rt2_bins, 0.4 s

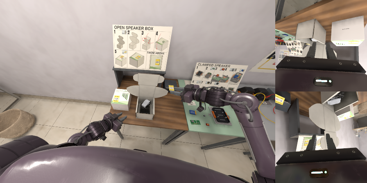R 512 -153 302, 52 67 -53, -79 62 0, 30. L 356 149 159, 70 -38 -61, 46 89 -2, 30. Base. Head 10 52. Camera 126 9 745, 61 10 -79, 17 -99 0

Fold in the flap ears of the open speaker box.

0 128 129 128 128 128 128 185 128 129 128 128 128 128 185 124 118 137 128 128
